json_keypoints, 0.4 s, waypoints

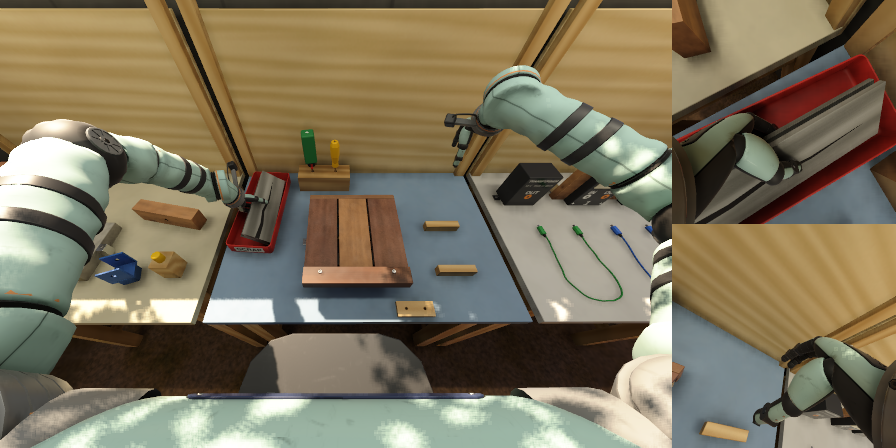R 570 -308 1097, -1 1 -100, 95 -32 -1, 71, tips 12 -3 105, 18 81 106, 3 81 106. L 590 246 868, 39 -73 -57, -2 -62 78, 15, tips 14 -25 104, 19 -53 105, 4 -53 106. Base. Head 0 52. Camera 92 0 1456, 58 0 -82, 0 -100 0
{"right": {"points": [571.1, -309.1, 1216.6, 526.9, -293.3, 1097.1, 613.4, -322.6, 1096.1], "thumb": [12.4, -2.8, 104.5], "index": [17.9, 81.2, 105.7], "middle": [3.3, 80.9, 105.5]}, "left": {"points": [543.4, 333.7, 935.7, 589.6, 235.5, 881.5, 590.4, 257.2, 854.2], "thumb": [13.9, -25.3, 104.0], "index": [19.1, -52.7, 105.2], "middle": [4.0, -52.9, 105.6]}, "base": [0.0, 0.0, 0.000], "head": [-0.001, 0.908]}

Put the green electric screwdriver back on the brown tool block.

{"right": {"points": [570.9, -309.5, 1216.6, 526.4, -293.5, 1097.1, 613.4, -323.0, 1096.1], "thumb": [12.5, -2.9, 104.5], "index": [17.9, 81.6, 105.7], "middle": [3.4, 80.9, 105.4]}, "left": {"points": [542.9, 332.2, 931.2, 589.4, 238.7, 871.2, 589.9, 251.1, 855.5], "thumb": [19.1, -53.4, 90.9], "index": [16.3, -29.7, 94.2], "middle": [4.1, -43.5, 101.3]}, "base": [0.0, -0.1, 0.000], "head": [0.001, 0.906]}
